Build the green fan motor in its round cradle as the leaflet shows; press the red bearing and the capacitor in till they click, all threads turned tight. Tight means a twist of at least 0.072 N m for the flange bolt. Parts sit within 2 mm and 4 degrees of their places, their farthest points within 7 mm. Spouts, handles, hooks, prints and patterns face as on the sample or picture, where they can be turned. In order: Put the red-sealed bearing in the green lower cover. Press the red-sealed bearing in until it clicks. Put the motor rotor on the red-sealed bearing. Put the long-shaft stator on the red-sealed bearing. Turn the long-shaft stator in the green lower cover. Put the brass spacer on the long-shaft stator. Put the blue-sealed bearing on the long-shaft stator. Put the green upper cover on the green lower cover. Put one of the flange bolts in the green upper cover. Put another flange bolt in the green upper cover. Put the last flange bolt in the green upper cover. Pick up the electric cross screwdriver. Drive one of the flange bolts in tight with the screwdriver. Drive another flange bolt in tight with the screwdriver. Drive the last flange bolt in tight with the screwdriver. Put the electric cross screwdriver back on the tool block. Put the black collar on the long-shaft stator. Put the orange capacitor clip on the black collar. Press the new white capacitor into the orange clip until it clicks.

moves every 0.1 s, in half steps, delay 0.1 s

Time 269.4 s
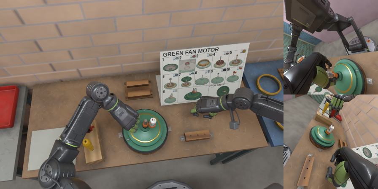C563 R564719339499600500403500522007t518531606i518563608m507543574r491540566l479539560e653663298 L486704322523596516430505571023t515480624i515427625m506456574r490460566l478461559e431677271

hold
hold
hold
hold
hold
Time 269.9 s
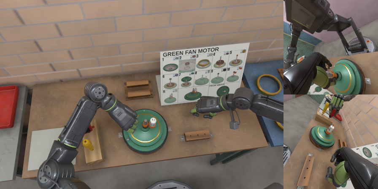C563 R564719339499600500403500522007t518531606i518563608m507543574r491540566l479539560e653663298 L485704322523596516430505571023t515480624i515427625m506456574r490459566l478461559e431677270

hold
hold
hold
hold
hold
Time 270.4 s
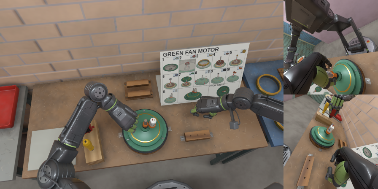C563 R564719339499600500403500522007t518531606i518563608m507543574r491540566l479539560e653663298 L485704322523596516430505571023t515480624i515427625m506456574r490460566l478461559e431677270

done
